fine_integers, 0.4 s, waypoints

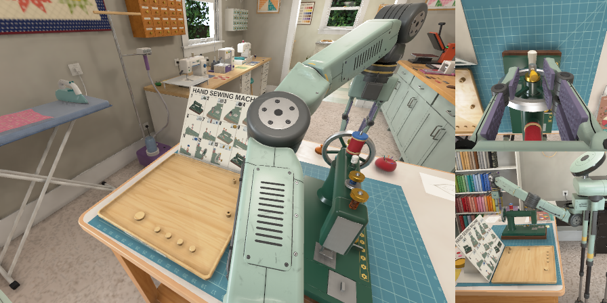R 818 -41 244, 0 0 -100, 0 -100 0, 33. Base. Head 29 34. Camera 234 42 493, 72 40 -57, 48 -88 0
81774,-4059,24415,31385,35,61,3302,0,0,0,4995,6017

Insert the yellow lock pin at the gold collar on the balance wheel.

82188,2809,27854,31312,-82,2427,3952,0,-3,0,4993,6017
